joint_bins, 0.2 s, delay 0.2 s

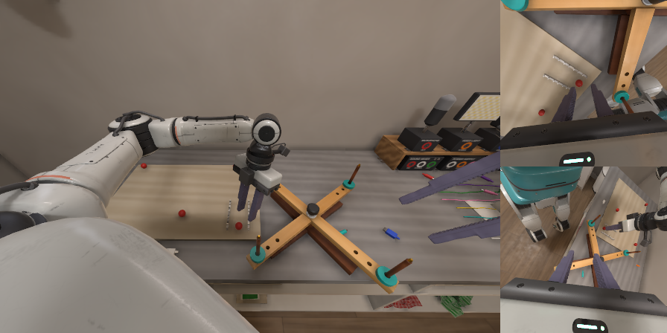R joints 125 40 -110 95 145 -77 82, 411 -83 306, -19 49 -85, 59 75 29, 48. L joints 78 49 -80 108 94 -104 -131, 375 231 100, -25 5 -97, -19 -98 0, 38. Torso joints 349. Base. Head 36 40. Camera 139 49 527, 62 44 -64, 58 -81 0

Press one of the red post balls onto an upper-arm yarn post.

103 142 134 123 129 129 127 74 125 131 126 131 125 131 124 75 128 128 128 128 128 128
